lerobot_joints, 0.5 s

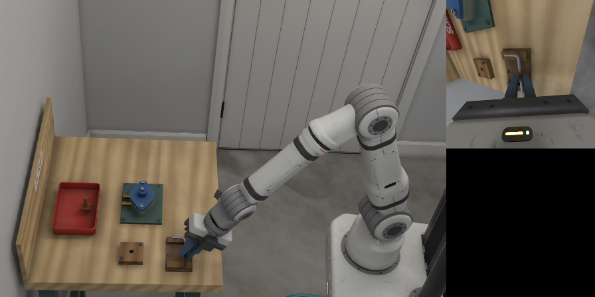R joints -20 15 124 -24 13 -57, 557 156 25, 49 8 -87, -86 -12 -49, 12. Torso joints 374. Camera 493 1197 1427, 1 -71 -70, -99 -10 9
{"j1.pos": -19.7, "j2.pos": 14.9, "j3.pos": 123.6, "j4.pos": -23.5, "j5.pos": 13.4, "j6.pos": -56.9, "grip.pos": 11, "t1.pos": 374.1}

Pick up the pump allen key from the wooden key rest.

{"j1.pos": -19.7, "j2.pos": 14.9, "j3.pos": 123.6, "j4.pos": -23.5, "j5.pos": 13.4, "j6.pos": -56.9, "grip.pos": 0, "t1.pos": 374.1}
